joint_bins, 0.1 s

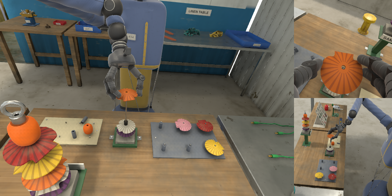R joints 120 35 -106 120 -61 -23 -120, 826 -41 277, 72 20 -67, 37 -92 11, 75, tips 0 -53 177, 15 39 178, -15 51 178. Torso joints 564. Base. Camera 1361 -14 655, -80 8 -60, 4 100 9

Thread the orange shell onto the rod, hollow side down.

127 128 128 128 128 127 128 101 128 128 128 128 127 128 128 128 128 128 128 128 128
